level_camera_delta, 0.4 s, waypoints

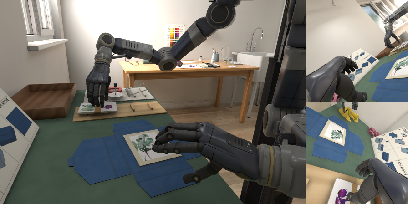R -186 252 717, -3 100 -1, -3 -1 -100, 59, tips 15 9 125, 21 85 126, 4 82 125, -12 84 121, -26 82 111. L 48 224 314, -71 64 29, 59 77 -25, 70, tips 15 -4 124, 21 -89 125, 4 -89 125, -13 -90 122, -28 -92 108. Base. Camera 317, 1 33 94, 100 -2 0

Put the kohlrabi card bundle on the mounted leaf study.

R496502505500497500514t500489499i500510499m500510500r500510500l499510496 L500500500500500500501t500500500i500499500m500499500r500500500l500500500 B500500500
